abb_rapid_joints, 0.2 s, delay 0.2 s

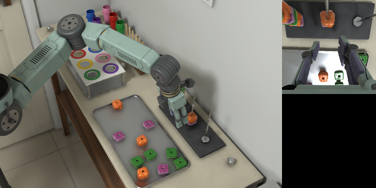R joints -41 106 88 98 87 85 -71, 792 -73 95, 24 5 -97, 22 -98 0, 44. Torso joints 604. Base. Camera 421 -857 1049, 21 68 -70, 95 -30 -1
MoveAbsJ [-40.8,106.1,87.8,98.0,87.3,85.1,-70.5], vmax, fine, tool0;
g_MoveTo 43.6;
Set_torso [604.0];
Set_base [0.0,0.0,0.0];

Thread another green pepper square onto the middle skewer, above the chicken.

MoveAbsJ [-41.0,107.8,87.2,112.9,86.4,85.4,-88.7], vmax, fine, tool0;
Set_base [0.1,0.1,0.0];
